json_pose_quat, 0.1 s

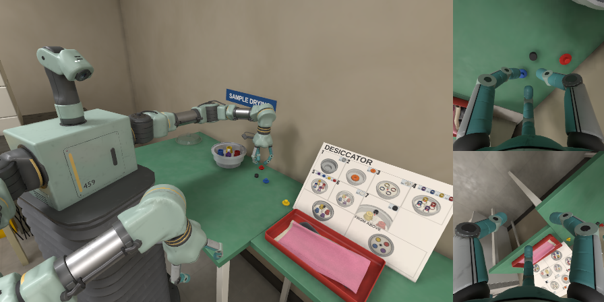R 489 -30 136, -1 39 -92, -1 92 39, 80, tips 0 -48 147, 41 24 147, -42 24 147. L 421 590 103, -1 0 -100, -64 77 1, 32, tips 0 23 146, 21 -12 147, -21 -12 147. Base. Camera 725 -332 616, -42 79 -44, 87 48 3
{"right": {"position": [0.489, -0.030, 0.136], "rotation": [0.003, 0.003, -0.980, -0.200], "gripper": 0.080, "thumb": [0.000, -0.048, 0.147], "index": [0.041, 0.024, 0.147], "middle": [-0.042, 0.024, 0.147]}, "left": {"position": [0.421, 0.590, 0.103], "rotation": [0.004, 0.343, -0.939, -0.003], "gripper": 0.032, "thumb": [0.000, 0.023, 0.146], "index": [0.021, -0.012, 0.147], "middle": [-0.021, -0.012, 0.147]}, "base": [0.000, 0.000, 0.000]}

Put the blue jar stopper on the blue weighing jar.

{"right": {"thumb": [0.000, -0.049, 0.147], "index": [0.042, 0.024, 0.147]}, "left": {"position": [0.434, 0.589, 0.090], "rotation": [0.002, 0.342, -0.940, -0.003], "thumb": [0.000, 0.024, 0.146]}}
